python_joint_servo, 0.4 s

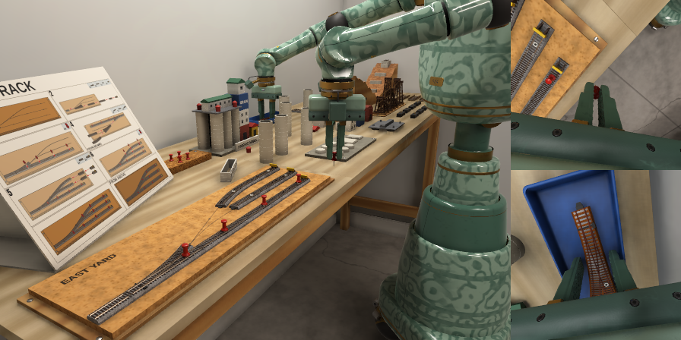R joints 65 43 -83 40 -115 78 -65, 523 -477 2, 0 1 -100, 63 -78 -1, 37. L joints 76 29 -90 55 -123 88 -109, 578 273 68, 0 0 -100, -94 34 0, 9. Torso joints 426. Base. Camera 937 1068 318, -22 -92 -31, -97 24 -3
right.servo_j([1.142, 0.751, -1.455, 0.695, -2.001, 1.366, -1.137])
right.gripper.move(0.037)
left.servo_j([1.333, 0.513, -1.572, 0.953, -2.153, 1.543, -1.909])
left.gripper.move(0.009)
torso.move(0.426)
base.move(0.000, 0.000, 0.000)

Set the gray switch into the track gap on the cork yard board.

right.servo_j([1.188, 0.828, -1.474, 0.832, -2.027, 1.418, -1.087])
left.servo_j([1.333, 0.513, -1.572, 0.955, -2.154, 1.543, -1.908])
left.gripper.move(0.000)
